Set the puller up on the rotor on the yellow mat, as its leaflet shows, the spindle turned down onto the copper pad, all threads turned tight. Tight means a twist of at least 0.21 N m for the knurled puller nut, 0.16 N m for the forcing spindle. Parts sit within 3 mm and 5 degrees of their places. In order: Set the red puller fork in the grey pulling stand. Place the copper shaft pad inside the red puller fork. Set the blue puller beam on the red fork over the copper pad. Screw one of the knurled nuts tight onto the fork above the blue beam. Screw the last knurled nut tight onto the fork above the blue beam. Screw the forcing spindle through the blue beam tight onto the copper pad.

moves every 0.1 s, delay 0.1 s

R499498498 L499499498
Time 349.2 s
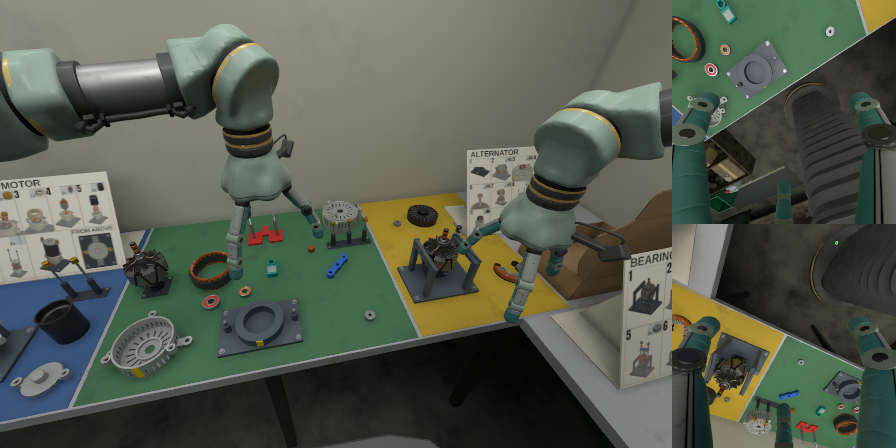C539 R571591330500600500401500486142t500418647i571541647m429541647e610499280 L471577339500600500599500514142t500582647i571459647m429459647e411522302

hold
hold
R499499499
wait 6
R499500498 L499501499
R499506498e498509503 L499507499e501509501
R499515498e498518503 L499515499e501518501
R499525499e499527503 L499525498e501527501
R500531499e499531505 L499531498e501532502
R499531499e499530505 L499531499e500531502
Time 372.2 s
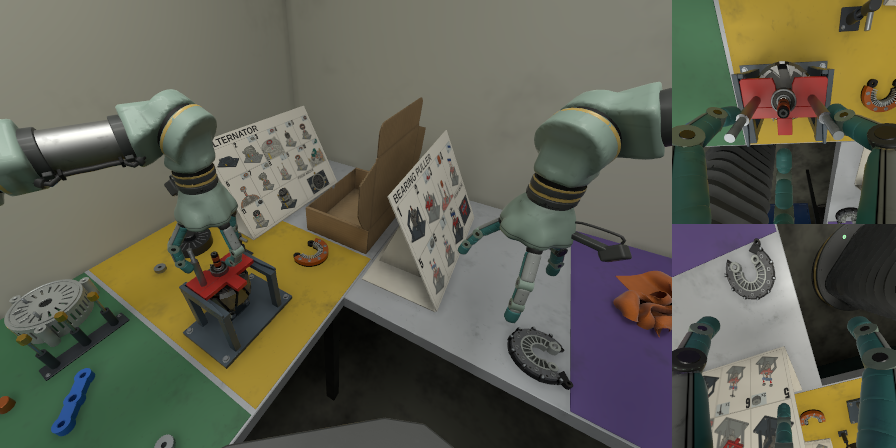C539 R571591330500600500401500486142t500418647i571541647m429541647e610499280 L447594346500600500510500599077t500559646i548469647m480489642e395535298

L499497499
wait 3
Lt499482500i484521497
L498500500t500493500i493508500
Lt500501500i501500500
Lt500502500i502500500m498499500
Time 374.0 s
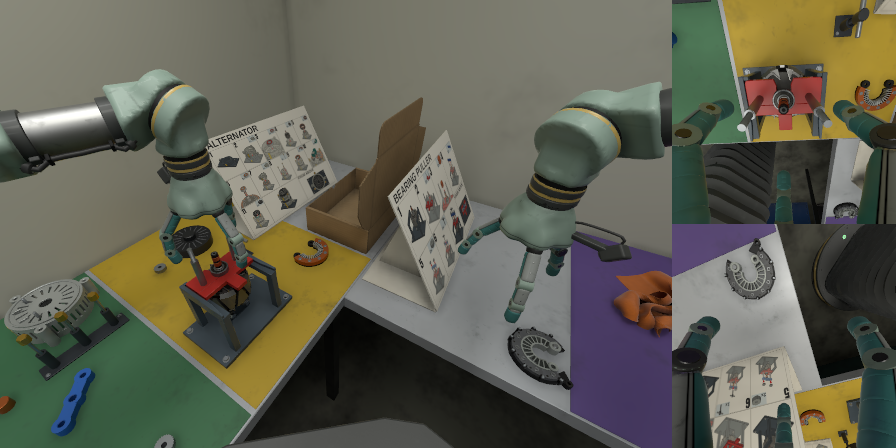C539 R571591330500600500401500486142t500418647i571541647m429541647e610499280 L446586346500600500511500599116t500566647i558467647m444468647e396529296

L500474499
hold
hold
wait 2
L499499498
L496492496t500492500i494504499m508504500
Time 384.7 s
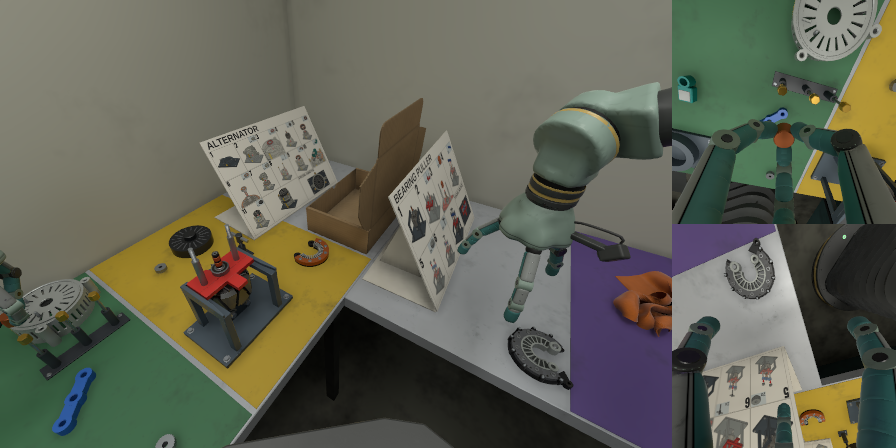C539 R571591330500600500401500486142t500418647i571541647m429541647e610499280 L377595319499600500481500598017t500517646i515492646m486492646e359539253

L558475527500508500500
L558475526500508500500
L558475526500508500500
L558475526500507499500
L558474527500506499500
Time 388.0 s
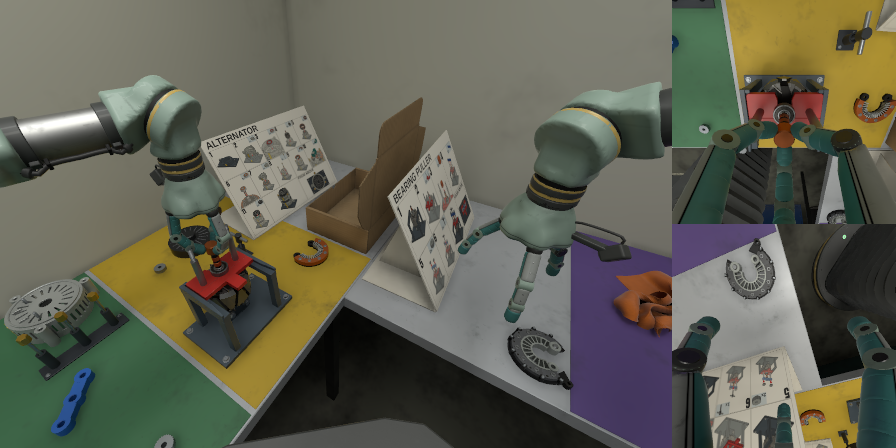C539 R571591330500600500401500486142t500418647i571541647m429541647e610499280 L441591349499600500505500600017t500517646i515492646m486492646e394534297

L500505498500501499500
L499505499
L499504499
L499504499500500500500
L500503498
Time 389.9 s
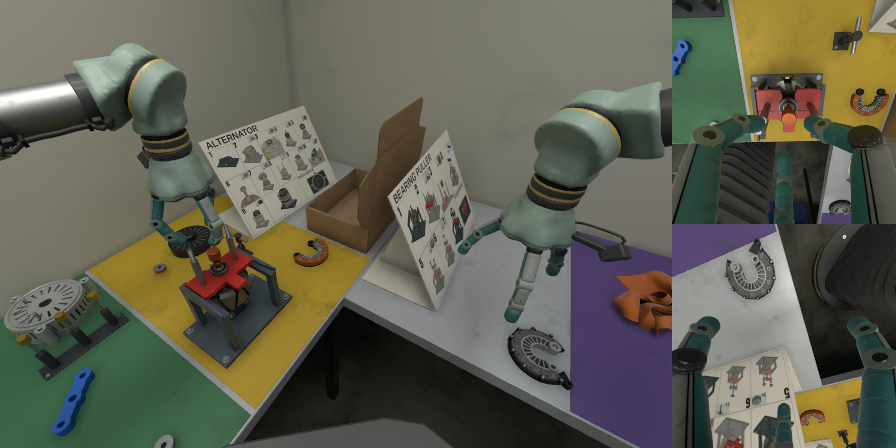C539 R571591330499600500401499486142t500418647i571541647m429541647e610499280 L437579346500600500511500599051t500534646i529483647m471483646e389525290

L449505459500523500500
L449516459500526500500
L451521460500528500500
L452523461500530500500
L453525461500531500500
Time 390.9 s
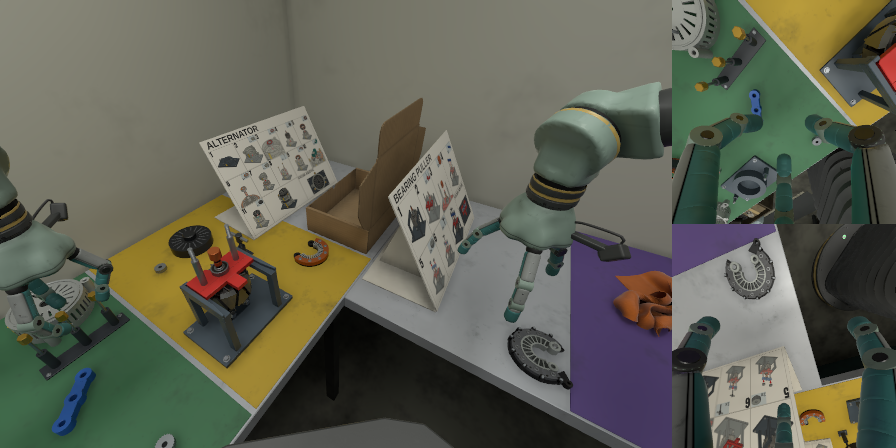C539 R571591330500600500401500486142t500418647i571541647m429541647e610499280 L396596314500600500581500559053t500534646i530483647m470483646e359539251

L465544470500526500500
L471547475500523500500
L478547482500519500500
L487541489500514500500
L494532494500509500500
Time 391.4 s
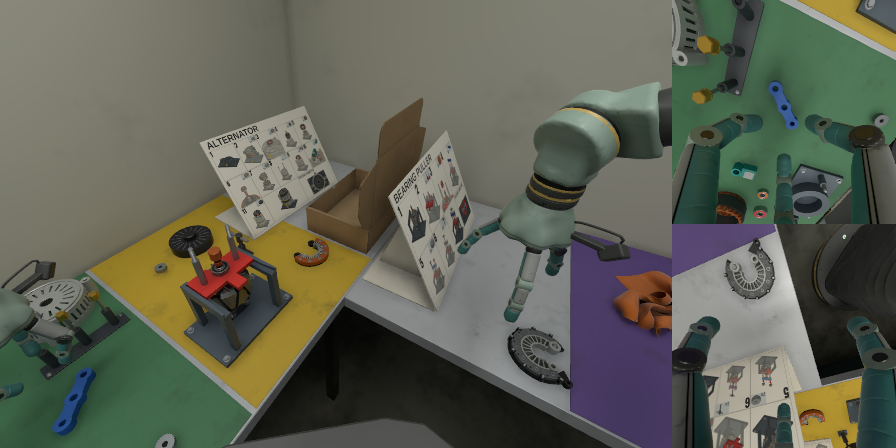C539 R571591330500600500401500486142t500418647i571541647m429541647e610500281 L383615303500600500596500527053t500534646i530483647m470483646e354549239

L499518497
L500507498500502501500
hold
hold
hold
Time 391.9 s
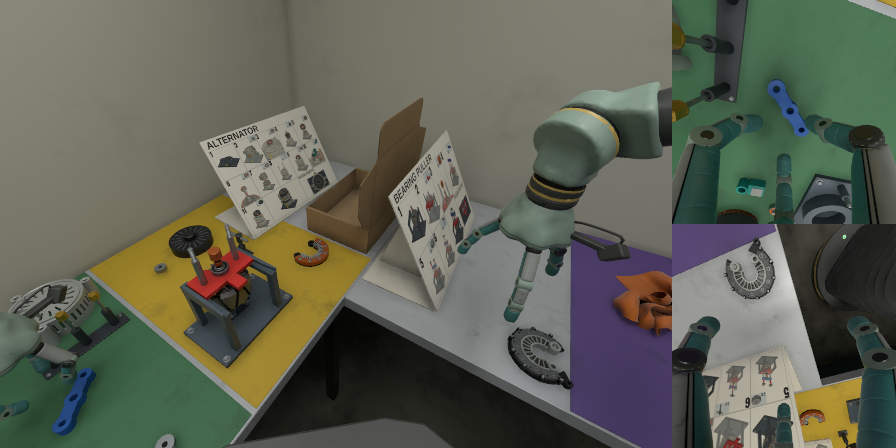C539 R571591330500600500401500486142t500418647i571541647m429541647e610499280 L381622302500600500598500521053t500534646i530483647m470483646e354550239

hold
hold
L502499500
L503498500
hold
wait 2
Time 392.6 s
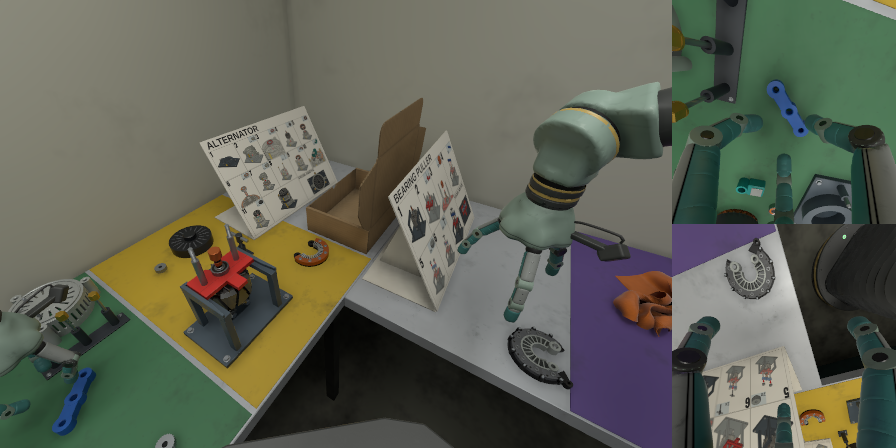C539 R571591330500600500401500486142t500418647i571541647m429541647e610499280 L382622303500600500598500521053t500534646i530483647m470483646e354550239

L501514499
L502528499500499500500
L502538499
L501535499
L501527499e502505509
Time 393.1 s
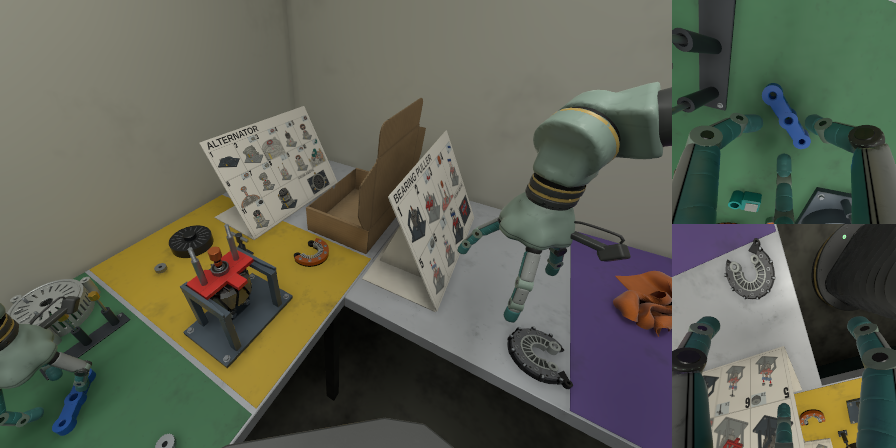C539 R571591330500600500401500486142t500418647i571541647m429541647e610499280 L382633303500600500598500522053t500534646i530483647m470483646e354553241

L500520499
L501510499
hold
hold
hold
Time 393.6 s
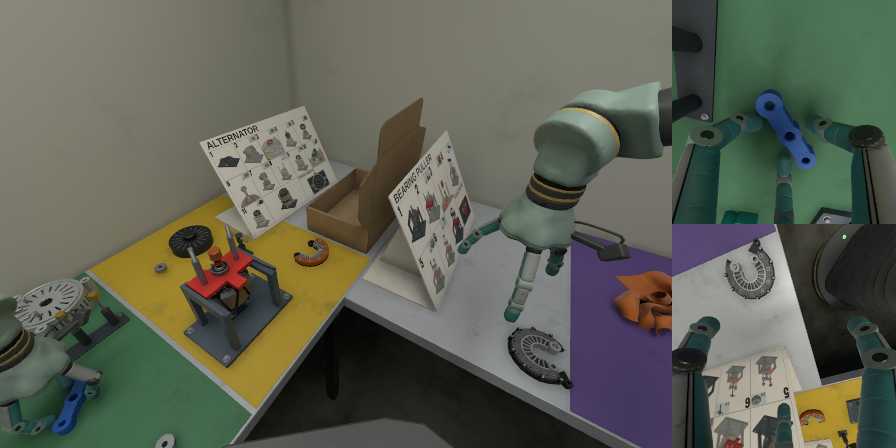C539 R571591330500600500401500486142t500418647i571541647m429541647e610499280 L383638303500600500598500522053t500534646i530483647m470483646e355554243

Lt500496500i497502500m503502500
Lt500488500i490506500m510506500
Li490506500
Lt500488500i490506500m510506500
L500499499t500501500i489506500m510506500
Lt500496498i495503498m504503498
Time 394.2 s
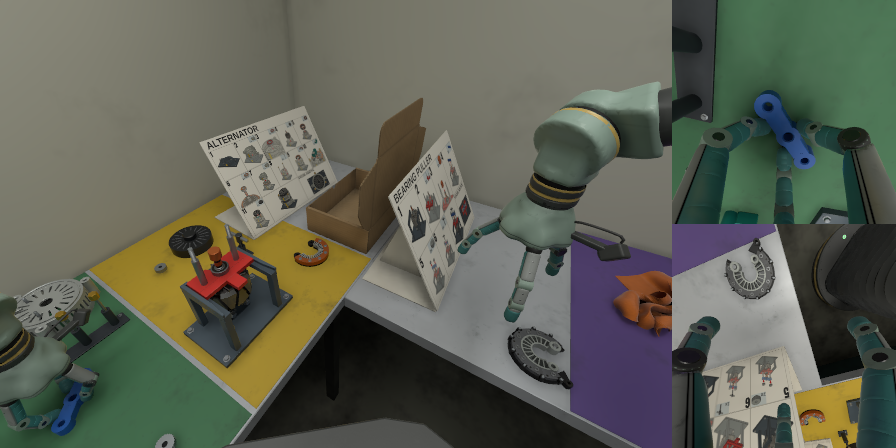C539 R571591330500600500401500486142t500418647i571541647m429541647e610499280 L383638303500600500598500522030t500523647i519488647m480488647e355554243

Lt500487494i488509492m512508492
Lt500477489i483513486m518512486
Lt500477488i484513487m517513487
Lt500477489i483513488m516513489
Li486513490m514513491
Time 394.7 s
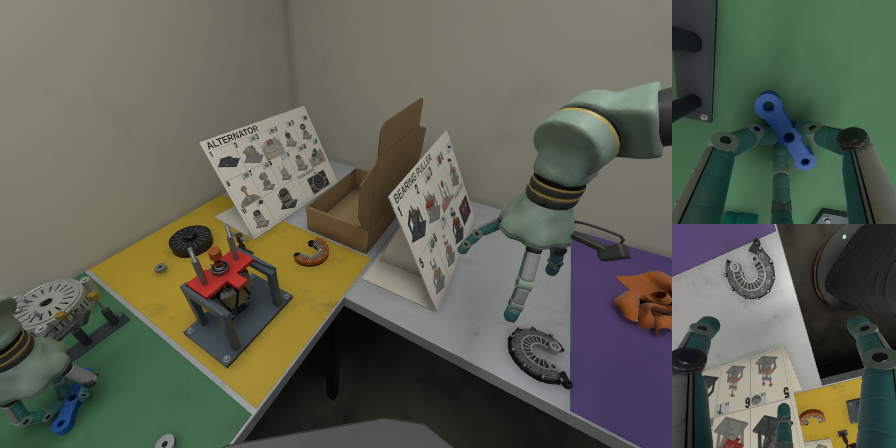C539 R571591330500600500401500486142t500418647i571541647m429541647e610499280 L382638303500600500598500522017t500523646i509490642m491490642e355554243

L501497499i486514490
L501491499m513514490
L501482499
L501467500501502500500
L502453501500504500500
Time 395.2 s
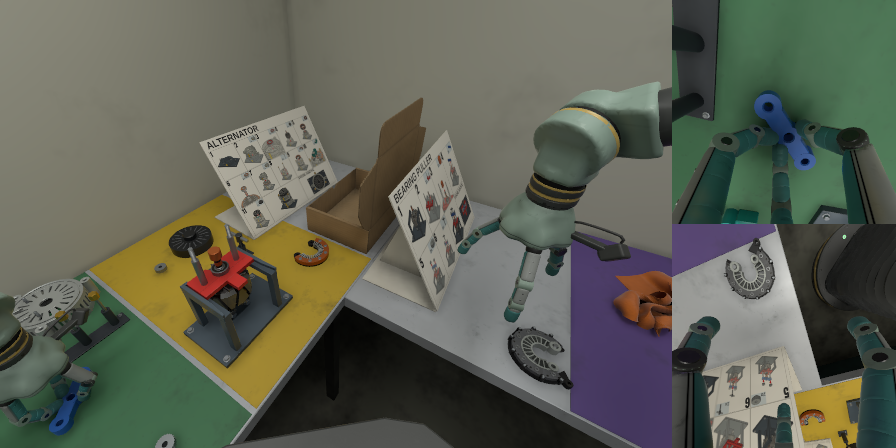C539 R571591330500600500401500486142t500418647i571541647m429541647e610499280 L383635302500600500598500522016t500523646i508490642m492490642e355553241

L505441503500507500500
L509434506500510500500
L514433510500512500500
L518434514500513500500i487515490m512515490e508470520
L523438519500514500500e511467527
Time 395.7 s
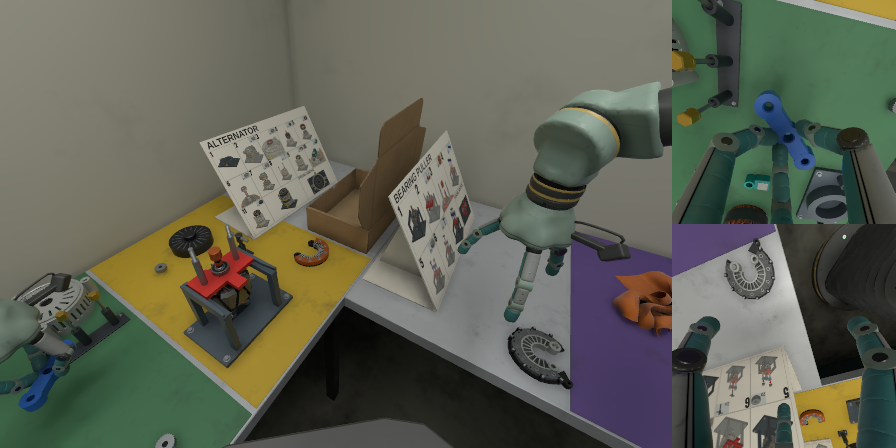C539 R571591330500600500401500486142t500418647i571541647m429541647e610499280 L386611305500600501600500509016t500523646i508490642m492490642e355545242

L528441522500515500500e514464531
L533446526500516500500
L537451530500517500500
L541458534500517500500
L545463536500517500500i488515490
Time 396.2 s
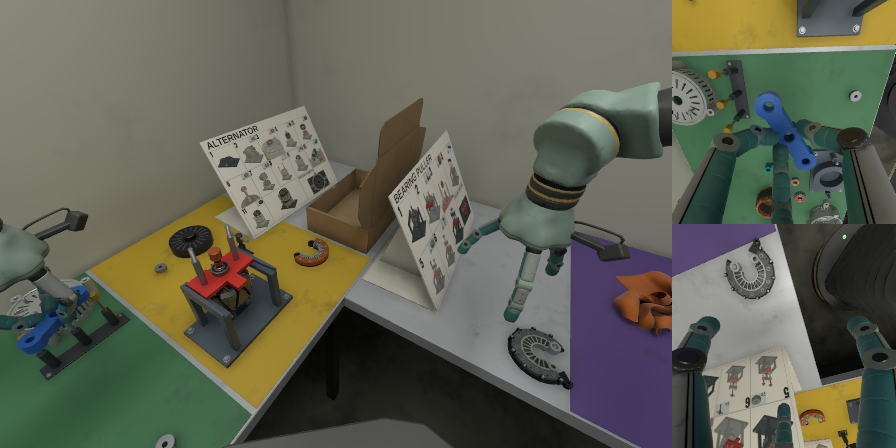C539 R571591330500600500401500486142t500418647i571541647m429541647e610499280 L398588316500600500599500486016t500523646i508490643m491491642e363530257

L547468538500517500500
L548471539500517500500
L549475540500516500500
L549477540501515500500i489516490m512515490
L550482540501514500500
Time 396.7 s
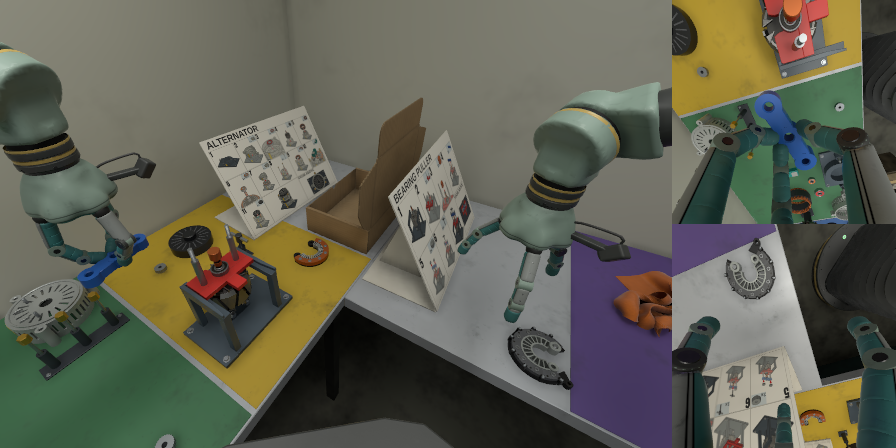C539 R571591330500600500401500486142t500418647i571541647m429541647e610499280 L418575333500600500593500462016t500523646i508490643m491491642e380519277

L549486540501513499500
L546498537500511499500
L539510532500509500500
L526521521
L513523510501503500500
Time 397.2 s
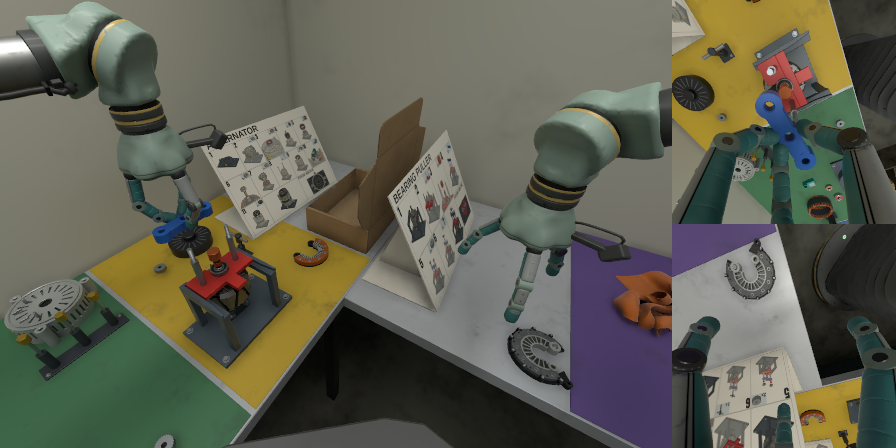C539 R571591330500600500401500486142t500418647i571541647m429541647e610499280 L438574349500600499585500447016t500523647i508491643m492491642e397519293

L503516502
hold
Li490516490m511516490
hold
hold
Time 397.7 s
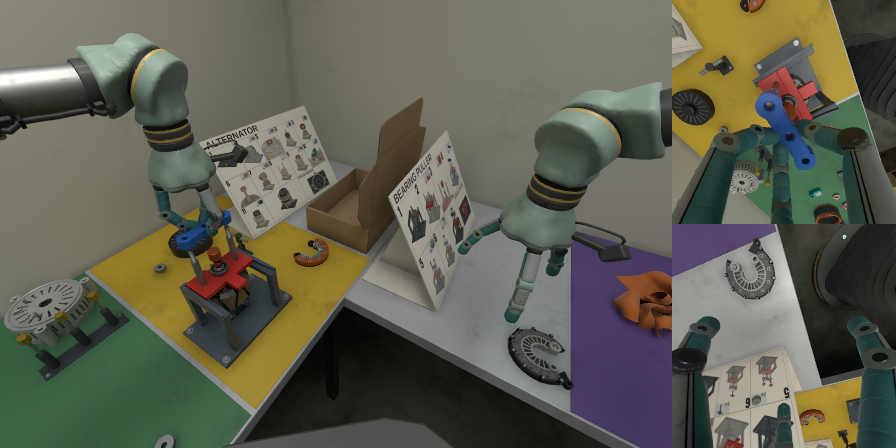C539 R571591330500600500401500486142t500418647i571541647m429541647e610499280 L440580351500600500584500446016t500523647i508491643m492491642e397521294

hold
hold
L498499498
hold
hold
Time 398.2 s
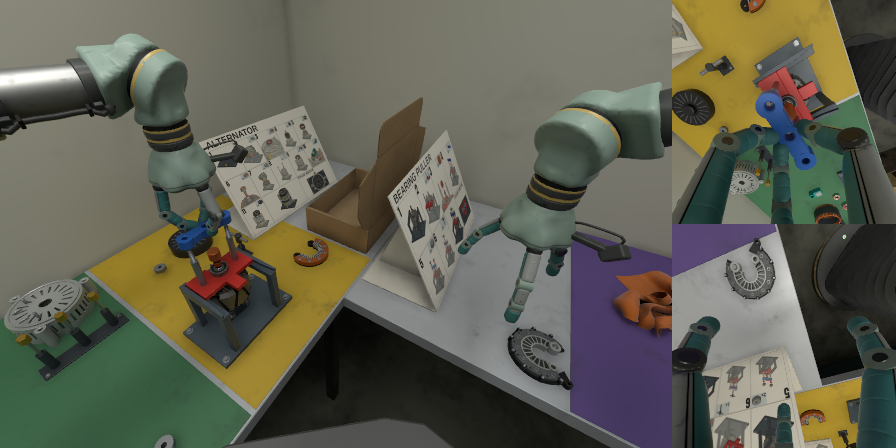C539 R571591330500600500401500486142t500418647i571541647m429541647e610499280 L440580350500600500584500446016t500523647i508491643m492491642e397521294

L499498498t500476488m510516490
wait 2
L500499498
L500501498i491517491m509516491
L500503498
L499504498
L499504498
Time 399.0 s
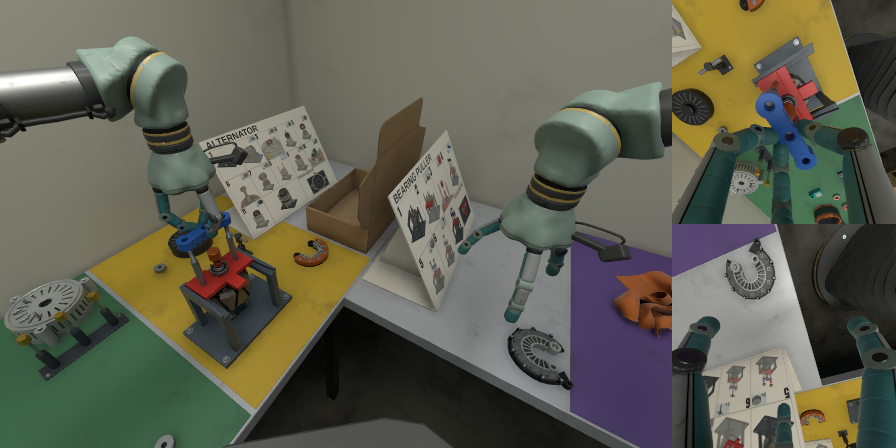C539 R571591330500600500401500486142t500418647i571541647m429541647e610499280 L440581350500600500584500446016t500523647i508491643m492491642e397522294

L499504498
L500504498
L500505498
L500505498
L499505499
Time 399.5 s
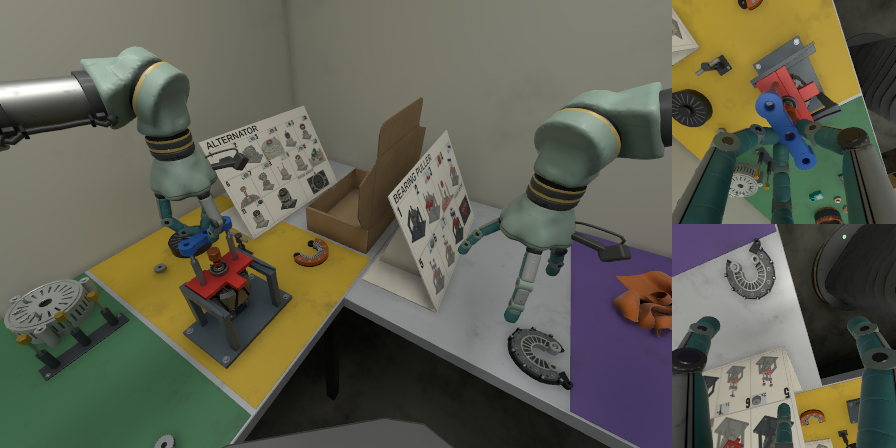C539 R571591330500600500401500486142t500418647i571541647m429541647e610499280 L440584350500600500584500446016t500523647i508491643m492491642e396524294

L499505499
L499505498
L499505498
L499504498i492517492m508516492
L499504499
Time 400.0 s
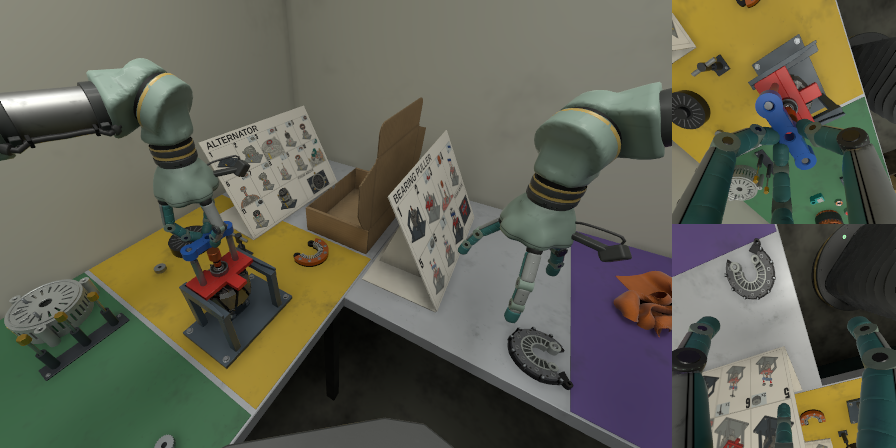C539 R571591330500600500401500486142t500418647i571541647m429541647e610499280 L440587350500600500584500446016t500524647i508491643m492491642e395525295

L499504499
L499505498
L499505498
L499504498
hold
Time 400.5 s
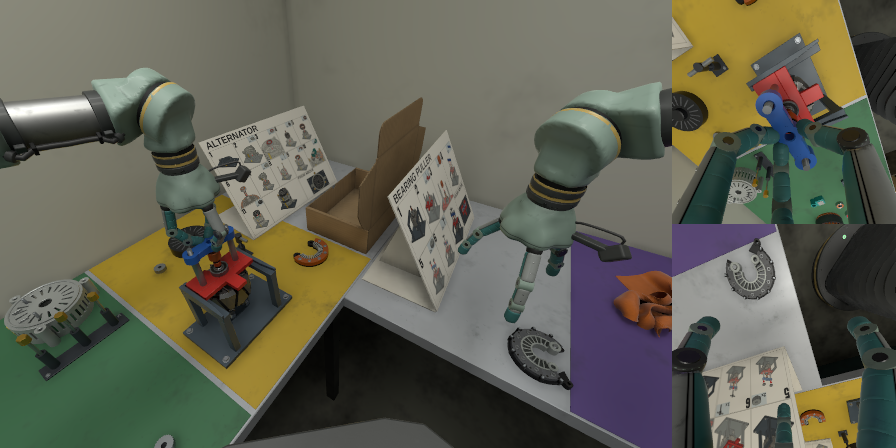C539 R571591330500600500401500486142t500418647i571541647m429541647e610499280 L440589350500600500584500446016t500524647i509491643m492491642e395527295

hold
L499498499
hold
hold
hold
Li492517491m507517492
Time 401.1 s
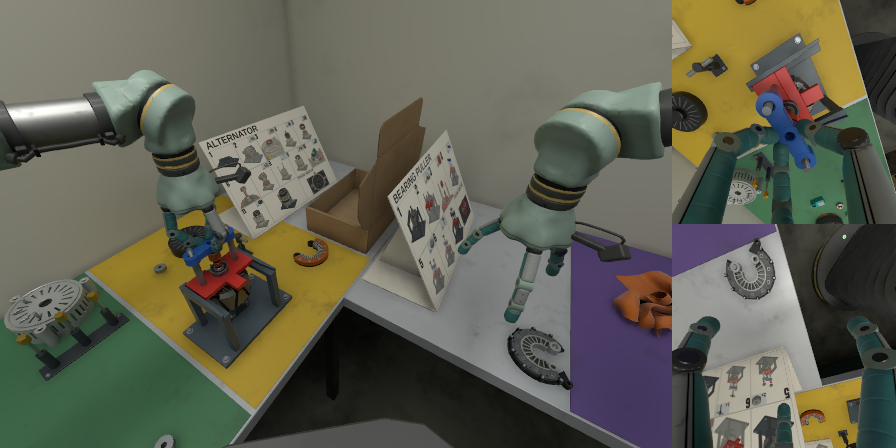C539 R571591330500600500401500486142t500418647i571541647m429541647e610499280 L440589350500600500584500446016t500524647i509492643m492491642e395527295

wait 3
Lt500476488i492515491m508514492
L499500498t500488496i496506497m504506497
L499501498t500501500i500500501m500500501
Lt500502500i501499500m499499500
Lt500503500i502499500m498499500
Lt500503500i503499500m496499500
L500498498t500506499i512496501m488496501
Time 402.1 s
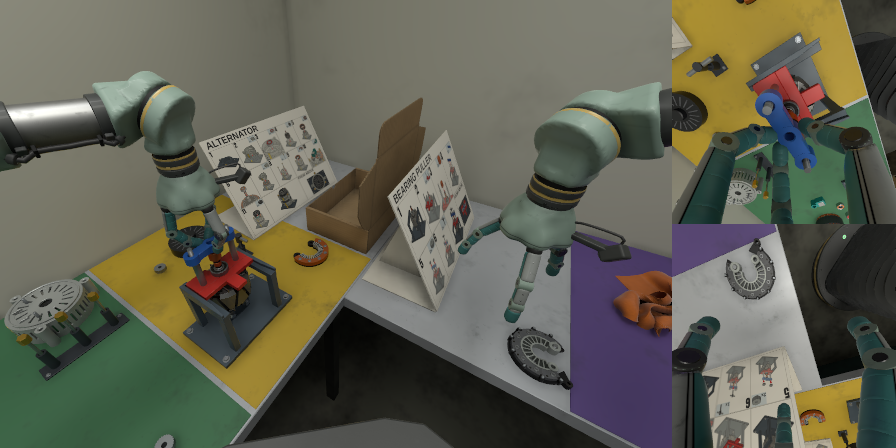C539 R571591330500600500401500486142t500418647i571541647m429541647e610499280 L439590350500600500584500446022t500527647i511490644m490489643e395527295

L500489498t500504500i513495502m487496503
L500477499t500501500i511496502m489497503
L500462499i506498502m493498502
L500452499i504500501
L500451498
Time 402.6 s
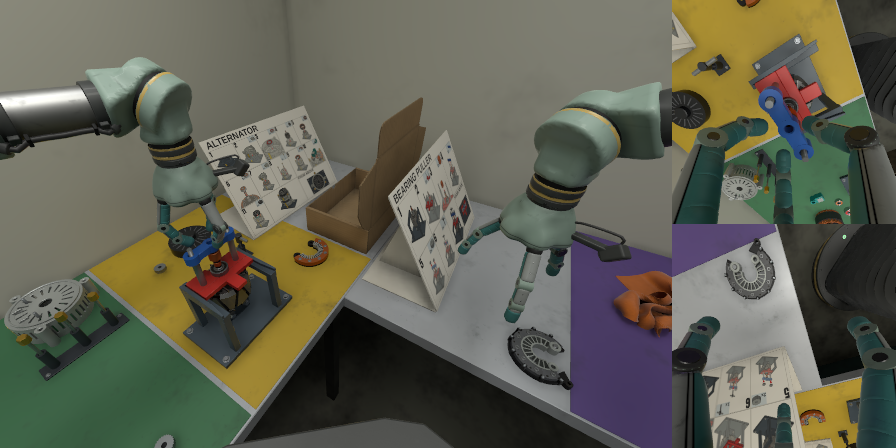C539 R571591330500600500401500486142t500418647i571541647m429541647e610499280 L440582350500600500584500446042t500531647i524485646m476485646e397521294

L499457498i501500500
L499472498
hold
hold
hold
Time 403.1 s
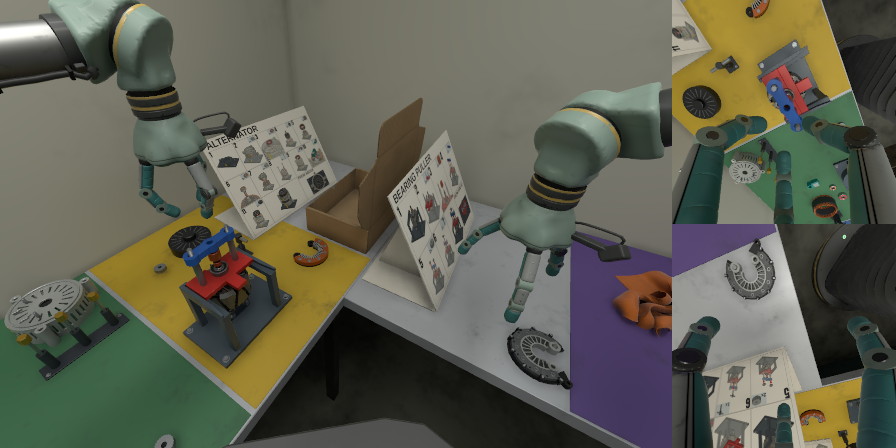C539 R571591330500600500401500486142t500418647i571541647m429541647e610499280 L440569350500600500584500446044t500531647i526485646m475485646e399515292

B499500500
B492503500
B478507500
B462512500
B450516499
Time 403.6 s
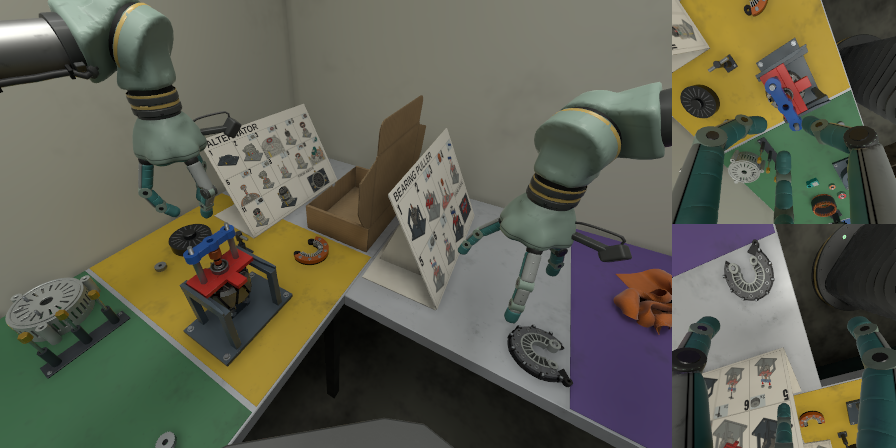C539 R571592328499600499401499486142t500418647i571541647m429541647e609499274 L439569349500600499584500446044t500531647i526485646m475485646e398514286

B445518499
B447517499
B455514500
B469509500
B486504500
